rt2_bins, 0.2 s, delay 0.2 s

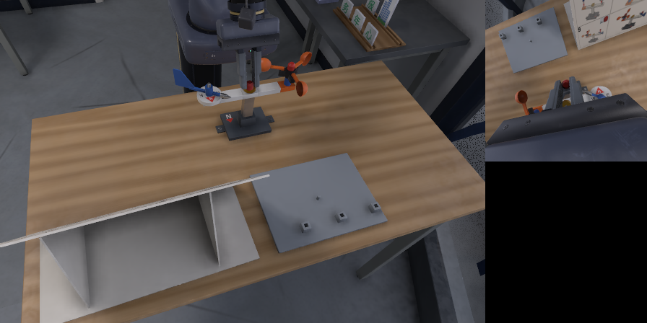R 434 -26 218, 36 0 -93, -3 -100 -1, 16. Base. Camera 909 -227 665, -53 23 -82, 31 95 7

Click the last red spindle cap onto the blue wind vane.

0 109 110 121 128 128 128 255 128 128 128
